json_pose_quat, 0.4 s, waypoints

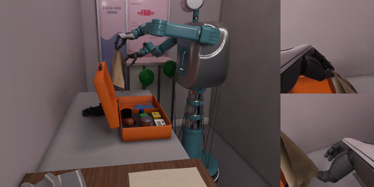R 490 -151 1060, 46 61 -64, 80 -60 0, 44, tips 15 17 124, 21 77 125, 4 76 125. L 574 -31 1191, 51 -6 -86, -78 -45 -43, 0, tips 15 -38 125, 22 -49 125, 5 -46 125. Base. Camera 620 1407 1340, -13 -94 -31, -99 14 0
{"right": {"position": [0.490, -0.151, 1.060], "rotation": [0.187, -0.812, -0.403, -0.378], "gripper": 0.044, "thumb": [0.015, 0.017, 0.124], "index": [0.021, 0.077, 0.125], "middle": [0.004, 0.076, 0.125]}, "left": {"position": [0.574, -0.031, 1.191], "rotation": [0.114, -0.817, 0.511, -0.241], "gripper": 0.000, "thumb": [0.015, -0.038, 0.125], "index": [0.022, -0.049, 0.125], "middle": [0.005, -0.046, 0.125]}, "base": [0.000, 0.000, 0.000]}

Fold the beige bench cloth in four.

{"right": {"position": [0.492, -0.138, 1.045], "rotation": [0.159, -0.839, -0.343, -0.391]}, "left": {"position": [0.578, -0.028, 1.178], "rotation": [0.121, -0.857, 0.446, -0.229], "thumb": [0.016, -0.052, 0.120], "index": [0.020, -0.040, 0.121], "middle": [0.005, -0.043, 0.123]}}
